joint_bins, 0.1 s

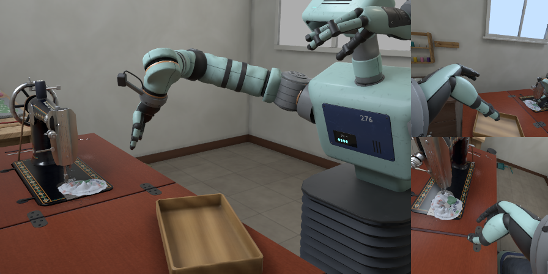R joints 117 70 -80 92 -145 131 -61, 645 -281 120, 43 17 -89, -35 -88 -34, 19, tips 13 17 104, 13 62 105, 5 36 62. L joints 83 86 -5 128 104 -79 116, 507 158 358, 31 -77 -56, -94 -17 -29, 81, tips 13 10 103, 18 -89 104, 3 -89 105. Torso joints 73. Camera 1015 551 390, -55 -79 -27, -82 58 -1

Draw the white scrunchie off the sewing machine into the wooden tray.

130 122 116 121 124 119 123 60 128 128 128 128 128 128 128 128 128 126 128 128 128 127 129 128 255 128 128 128 128 128 128 128 128 128 129
